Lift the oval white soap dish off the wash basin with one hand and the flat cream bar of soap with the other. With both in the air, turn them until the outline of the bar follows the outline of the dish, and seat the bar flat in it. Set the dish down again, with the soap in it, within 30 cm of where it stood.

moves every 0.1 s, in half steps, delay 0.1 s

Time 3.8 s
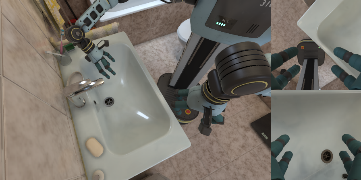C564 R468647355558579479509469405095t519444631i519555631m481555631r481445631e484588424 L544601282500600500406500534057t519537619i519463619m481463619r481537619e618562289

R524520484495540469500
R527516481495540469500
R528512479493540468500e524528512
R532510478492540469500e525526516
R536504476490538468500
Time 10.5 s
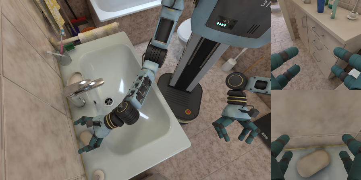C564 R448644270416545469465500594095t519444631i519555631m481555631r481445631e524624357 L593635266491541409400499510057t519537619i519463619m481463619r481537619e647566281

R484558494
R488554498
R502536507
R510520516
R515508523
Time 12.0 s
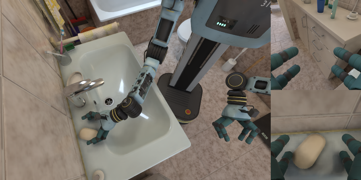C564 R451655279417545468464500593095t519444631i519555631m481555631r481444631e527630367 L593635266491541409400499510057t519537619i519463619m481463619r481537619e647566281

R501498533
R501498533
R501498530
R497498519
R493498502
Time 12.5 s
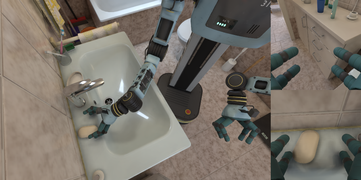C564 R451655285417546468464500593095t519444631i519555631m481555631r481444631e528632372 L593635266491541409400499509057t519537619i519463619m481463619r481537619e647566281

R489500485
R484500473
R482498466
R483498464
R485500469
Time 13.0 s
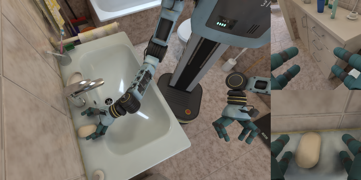C564 R449655282417545469465500594095t519444631i519555631m481555631r481444631e526630369 L593635266491541409400499509057t519537619i519463619m481463619r481537619e647566281

R486502473
R491502482
hold
hold
hold
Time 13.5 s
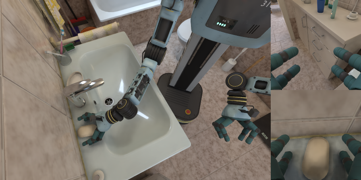C564 R446655277417545469465500594095t519444631i519555631m481555631r481444631e524628364 L593635266491541409400499510057t519537619i519463619m481463619r481537619e647566281

hold
R500500500500502500500t500512500i500489500m500489500r500511500
R497500500500506500500t500513499
R497500500500508500500t500512495i500489498m500489498r500511498
R496500502500510500500t500509490i500490489m500490489r500511489
R496500502500510500500t500505491i500494493m500494493r500506493
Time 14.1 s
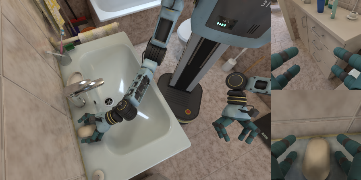C564 R445656277416545471467500595070t519458628i519544631m481544631r481455630e524627363 L593635266491541409400499509057t519537619i519463619m481463619r481537619e647566281

R496500502500510500500t500504493i500495491m500495491r500505491
R496500502500510500500t500501500i500498500m500498500r500502500
R497502500500508500500t500504499i500493499m500493499r500507499
R497502500499508502500t500500499i500499500m500499500r500501500
R497504500500508500500t500503498i500495498m500495498r500505498
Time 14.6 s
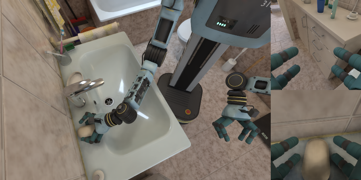C564 R444656277414545477474500596055t519464621i519536623m481536623r481464623e524626360 L593635266491541409400499510057t519537619i519463619m481463619r481537619e647566281

R496502502t500504499i500493498m500493498r500507498
R496502502500506500500t500505498i500491497m500491497r500508497
R496502502498508499500i500494498m500494498
R496504502t500495500i500506498m500506497r500495497
R499502502500506500500m500507497r500493497
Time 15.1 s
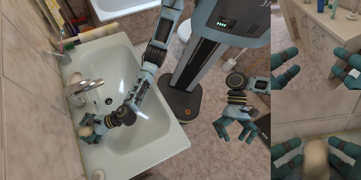C564 R443657277413545481478500598043t519469618i519528620m481531621r481469621e523624357 L593635266491541409400499509057t519537619i519463619m481463619r481537619e647566281

R499502502t500495501m500508498
Ri500504499m500506498r500495498
Rm500504499r500496499
Rr500496500
Rm500504500
Rt500508494i500492494m500494494r500506494
Rt500506496i500496499m500498499r500502499
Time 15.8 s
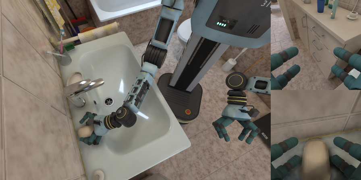C564 R443657277413545482480500598057t519464619i519537619m481536618r481464618e523623356 L593635266491541409400499510057t519537619i519463619m481463619r481537619e647566281

R499500502t500503500i500495499m500494499r500506499
Rt500502500i500494498m500494498r500506498
Rm500493497r500507497
Rt500503498
Rt500501499r500506498
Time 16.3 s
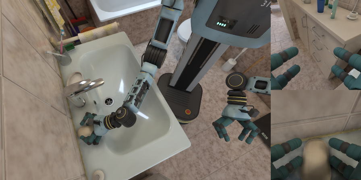C564 R443657277413545482480500598040t519471615i519527614m481531615r481469615e523623356 L593635266491541409400499510057t519537619i519463619m481463619r481537619e647566281

R502498501
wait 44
R499498502
R499500502
hold
R499500502
hold
R499492502
R499482502
R505470504
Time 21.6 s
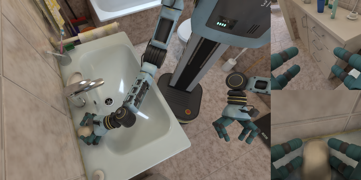C564 R443657277413546482480500598039t519471615i519526614m481531615r481469615e523623356 L593635266491541409400499509057t519537619i519463619m481463619r481537619e647566281

R512462508
R524454512
R528452516
R525462514
hold
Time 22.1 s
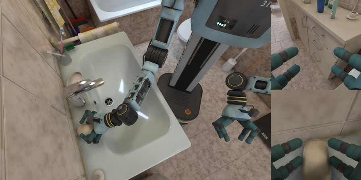C564 R445650278413546482480500598039t519471615i519526614m481531615r481469615e525625358 L593635266491541409400499509057t519537619i519463619m481463619r481537619e647566281

R506488505
hold
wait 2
R502498501
hold
hold
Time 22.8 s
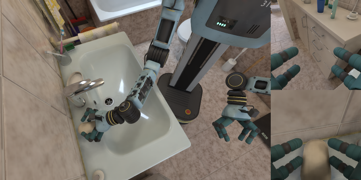C564 R447648279413545482480500598039t519471615i519526614m481531615r481469615e527626358 L593635266491541409400499510057t519537619i519463619m481463619r481537619e647566281

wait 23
R544498495500484500500e512514526
R584498490500468500500
R619498486500454500500
R631496485499450502500
R635496483499448502500e538528572
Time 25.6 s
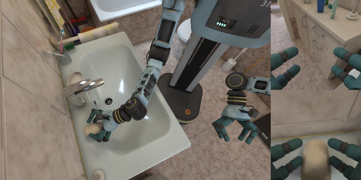C564 R456648277416546472468500595039t519471615i519526614m481531615r481469615e530629364 L593635265491541409400499509057t519537619i519463619m481463619r481537619e647566281

R636498482499448502500e530522570
R636498482500446500500e522516566
R636498482500446500500e516512561
R636498482500446500500e510510556
R636498482498446499500e504506548
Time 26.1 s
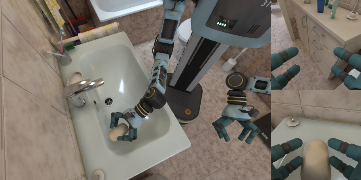C564 R483647273430545444437500578039t519471615i519526614m481531615r481469615e537634378 L593635265491541409400499509057t519537619i519463619m481463619r481537619e647566281

R636498482498446499500e498504543
R636498482498446499500e491502535
R636500482500446500500e485502527
R636500482500446500500e480500517
R635500481500446500500e475500510
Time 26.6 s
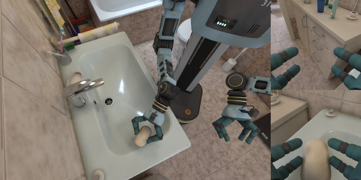C564 R510647268455545423414500551039t519471615i519526614m481531615r481469615e537635386 L593635266491541409400499509057t519537619i519463619m481463619r481537619e647566281

R635498481498446499500e472498502
R632502481498448499500e471498494
R622510483498452499500e471496488
R591530488500462500500e479496490
R559546492500474500500e488498495
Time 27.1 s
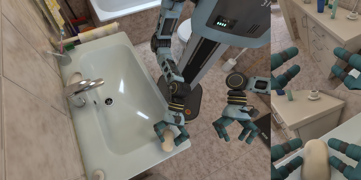C564 R537648264483544412402500519039t519471615i519526614m481531615r481469615e533634387 L593635266491541409400499509057t519537619i519463619m481463619r481537619e647566281

R529552496e496500499
R513546500
R504530501
hold
hold
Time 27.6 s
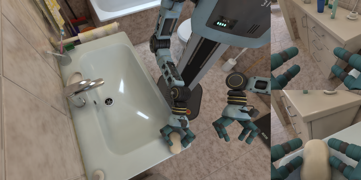C564 R544656263493544411400500508039t519471615i519526614m481531615r481469615e532634387 L593635266491541409400499510057t519537619i519463619m481463619r481537619e647566281

hold
hold
hold
hold
hold
hold
hold
R500500503
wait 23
R502496504t500499502i500502502m500496500r500504500
R502494507t500489510i500511510m500506509r500494509
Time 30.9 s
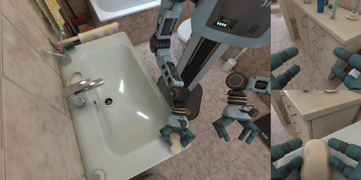C564 R544657263493545411400500507039t519471615i519526614m481531615r481469615e532634387 L593635265491541409400499509057t519537619i519463619m481463619r481537619e647566281

R501494511t500481514i500524516m500520515r500480515
R500492513t500478513i500524514m500521514r500479514
R501486514
R501480517t500490502i500511502m500514503r500484503
R501466517i500506501m500507501r500490501
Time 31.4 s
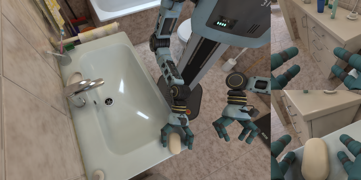C564 R544656265493545411400500507089t519447631i519552631m481552631r481449631e532634388 L593635266491541409400499510057t519537619i519463619m481463619r481537619e647566281

R499456523t500497500r500496500
R489450538494502500500
R475452557490504502500e483494557
R453466583485508503500m500499500r500501500e483488594
R436480606480512504500e490476626
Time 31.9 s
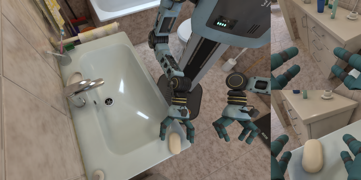C564 R542647271492542410400500509098t519443631i519557631m481558631r481443631e530634394 L593635265491541409400499510057t519537619i519463619m481463619r481537619e647566281

R423492621475514505500e507464646
R417496629474516506500
R415498630474516506500
R414500632474516506500
R415500630474516506500
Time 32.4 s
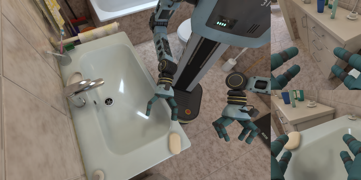C564 R527645295483527405402499518098t519443631i519557631m481557631r481443631e532627420 L593635266491541409400499510057t519537619i519463619m481463619r481537619e647566281

R415502630475516508500
R412502625478514507500
R410504618481512507500
R405502606483510504500e549464526
R400500596486508504500e520476520
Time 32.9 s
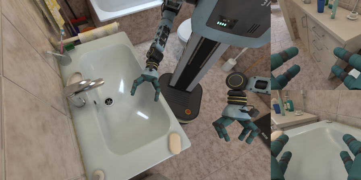C564 R509645318474511404403499526098t519443631i519557631m481557631r481443631e550615438 L593635266491541409400499510057t519537619i519463619m481463619r481537619e647566281

R392500584490504502500e487484518
R387498574
R379498562500498500500
R374496553503496500500 L494502500500498500500
R366496541507492498500 L463518497498492499500e445514506
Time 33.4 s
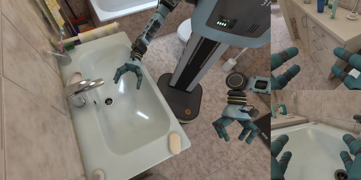C564 R488645333473507404404499527098t519443631i519557631m481557631r481443631e547611442 L593635266491541409400499510057t519537619i519463619m481463619r481537619e647566281

R361494531510490498500 L423536495497486497500e392518516
R357494523513490498500 L389550492496482499500e358534531
R357492520514488499500 L370554492496480499500e356552546
R359492517515488497500 L364554497497482500500
R361490515515488497500e379462466 L365548501499486502500
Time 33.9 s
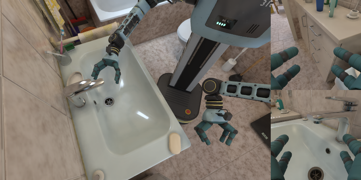C564 R461645339482515403402499518098t519443631i519557631m481557631r481443631e522606444 L576643264501538408400501499057t519537619i519463619m481463619r481537619e628571284

R362490514515488497500e386464455 L376536510500496503500
R363490512515488497500e389466445 L388522518502506501500
R365490514517488499500e392464432 L396504527504518501500e449524538
R371490513515488497500 L403492533506526502500
R406490512511492499500 L433488527504522501500
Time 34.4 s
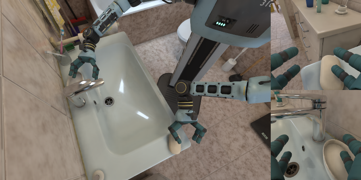C564 R434644342492525403400500508098t519443631i519557631m481557631r481443631e499598435 L552648266502539408400501499057t519537619i519463619m481463619r481537619e610581296

R447490507 L462492517
L485496508502508501500
R496496502
L502498501
hold
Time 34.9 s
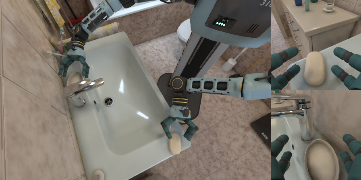C564 R424643343495529404400500506098t519443631i519557631m481557631r481443631e490595427 L544647269494540409400500507057t519537619i519463619m481463619r481537619e607581298

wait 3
R504496501 L504498501
R506496502 L506496502
hold
L504498501
hold
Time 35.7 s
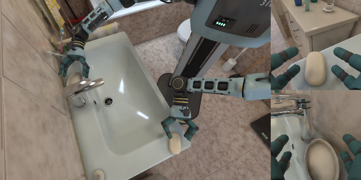C564 R424643343494529404400500506098t519443631i519557631m481557631r481443631e490595427 L545647269493541409400500507057t519537619i519463619m481463619r481537619e608581298

hold
R503498500 L502518491
L503538484
L503548481
L503546487
L504538493500502500500
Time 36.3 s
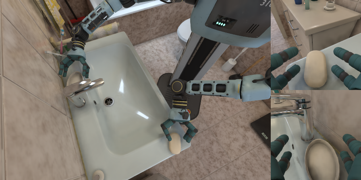C564 R424643343494529404400500506098t519443631i519557631m481557631r481443631e490595427 L545652267494540409400500507057t519537619i519463619m481463619r481537619e607584299

L503528497
L503518500
hold
L502502501
hold
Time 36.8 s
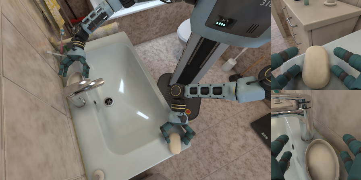C564 R424643343494529404400500506098t519443631i519557631m481557631r481443631e490595427 L545657266493540409400501508057t519537619i519463619m481463619r481537619e607587301

hold
L503504500
L501506498
L501506498500502500500
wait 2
Lr500501501
hold
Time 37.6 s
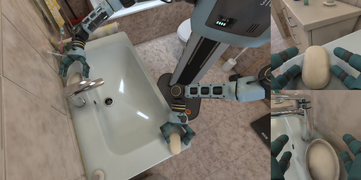C564 R425643343494529404400500506098t519443631i519557631m481557631r481443631e490595427 L545657266492540409400500508057t519537619i519463619m481463619r481536618e607587301

hold
R490522487502500501500
R482544474502502501500 Lm500500501
R481556473
R487552481
R495536490
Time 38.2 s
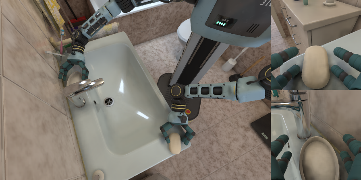C564 R422649340494529404400500506098t519443631i519557631m481557631r481443631e488598422 L545657266492540409400500509057t519537619i519463619m481463619r481536619e607587301

Lr500502501
hold
Lm500501501
hold
R503498500 Lr500502501
Rt500506500i500494500m500494500r500506500 Lt500492494i500508494m500509494r500493494
Rt500512500i500488500m500488500r500512500 L501504498t500494496i500504499m500504499r500497499
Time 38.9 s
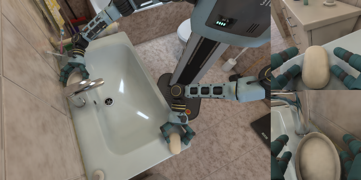C564 R422653339493529405400500507098t519443631i519557631m481557631r481443631e487601418 L545657266492540409400500508056t519536619i519464619m481463619r481536619e607587301

R503498500t500512500i500488500m500488500r500512500 L501502498t500497500i500505499m500506499r500494499
Rt500507498i500494498m500494498r500506498 Lt500496499i500509497m500509497r500490497
Rt500503501i500494501m500494501r500506501 Lt500495498i500510496m500511496r500489496
Rt500507501i500487501m500485501r500515501 L503502497t500495497
Rt500511501i500480500m500478500r500522500 Lr500491496
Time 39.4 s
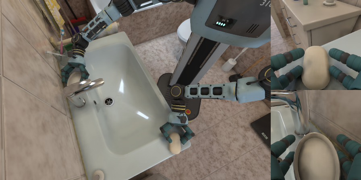C564 R421653339493529405400500507072t519456631i519544631m481547631r481453631e488601418 L545658265492541409400500509035t519527614i519476614m481470616r481531616e607587300

Ri500484500m500479500r500520500 L503502497t500499500
Ri500491499 Li500500499
Li500499500
Rm500480499 Lm500508497
hold
L503500500
R503488500 L503492500
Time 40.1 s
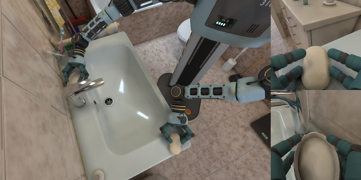C564 R422653339493529405400500507044t519466631i519527631m481546632r481454632e488601418 L544658265492541409400500509032t519526614i519477613m481470616r481531615e607587301

R504480501 L503482500
R507468504 L507472501
R515462507 L513464506
R524452512500500500500 L525456511
R532450514 L532450514
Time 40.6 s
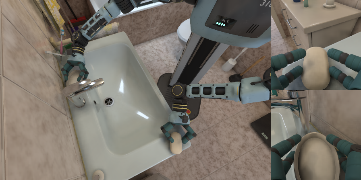C564 R422649339493529405400500507044t519466631i519527631m481546632r481454632e488598421 L545654265492541409400500509032t519526614i519477613m481470616r481531615e608585299

R529460512 L527460512
hold
hold
hold
L503498503
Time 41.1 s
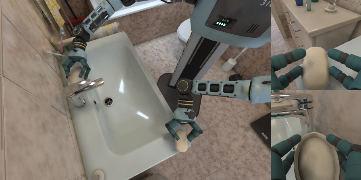C564 R426643341493530405400500507044t519466631i519527631m481546632r481454632e490594428 L549648267492541409400500509032t519526614i519477613m481470616r481531615e611580295

hold
hold
hold
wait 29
Rt500489500i500508500
Rt500484500i500510501m500487500r500512500
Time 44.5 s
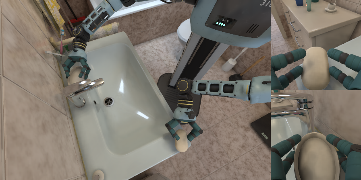C564 R426643341493529405400500507044t519466631i519527631m481546632r481454632e490594428 L549648267492541409400500509032t519526614i519477613m481470616r481531615e611580295

Rt500487500i500510501
Rt500491500i500510500
Rt500494501i500510500r500513500
Rt500494501i500509500
Rt500494500m500489500r500511500
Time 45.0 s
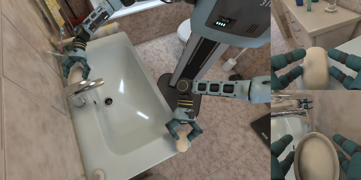C564 R426643341493529405400500507075t519449632i519540631m481546632r481454631e490594428 L549648267492541409400500509032t519526614i519477613m481470616r481531615e611580295

Rt500493499i500505500
Rt500493499i500504500
hold
hold
hold
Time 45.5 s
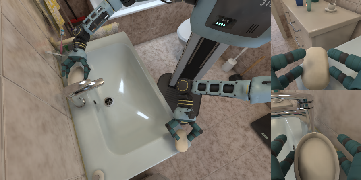C564 R426643341493529405400500507093t519439631i519548632m481546632r481454631e490594428 L549648267492541409400500509032t519526614i519477613m481470616r481531615e611580295

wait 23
R528486513500496500500 L486472504500514500500
R555476525500488500500 L469444505503530500500
R583470539500476500500 L458422506503542500500
R597468546500462500500e527478542 L454412508504546498500
R602470547500454500500 L451410508504548498500
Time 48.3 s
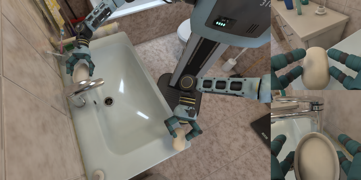C564 R434640345500530405400500500094t519438631i519548632m481546632r481454631e493592433 L544640268479542412403501524032t519526614i519477613m481470616r481531615e613574292

R600470546500450500500 L449410507503548497500
R597472543500450500500e517492520 L449410507501550498500
R597472540500450500500e521508515 L449410507503550500500
R593474532500450500500e522516511 L453412509503550500500
R591474522500452500500e519520506 L454414511504552498500
